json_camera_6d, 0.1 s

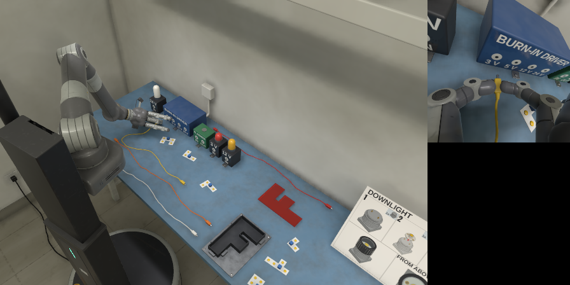R -302 -118 1929, 76 14 64, 61 20 -77, 5, tips 0 -17 157, 30 126 155, 0 12 159, -30 127 155. Base. Camera 1324, -1 -71 -71
{"arm": {"position": [-0.302, -0.118, 1.929], "rotation": [0.232, -0.971, -0.063, 0.607, 0.196, -0.770], "gripper": 0.005, "thumb": [0.000, -0.017, 0.157], "index": [0.030, 0.126, 0.155], "middle": [0.000, 0.012, 0.159], "ring": [-0.030, 0.127, 0.155]}, "base": [0.000, 0.000, 0.000]}

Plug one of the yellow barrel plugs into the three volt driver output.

{"arm": {"position": [-0.298, -0.123, 1.932], "rotation": [0.232, -0.971, -0.064, 0.608, 0.196, -0.769], "gripper": 0.000, "thumb": [0.000, -0.004, 0.150], "index": [0.030, 0.127, 0.156], "middle": [0.000, -0.009, 0.147], "ring": [-0.030, 0.129, 0.152]}, "base": [0.000, 0.000, 0.000]}
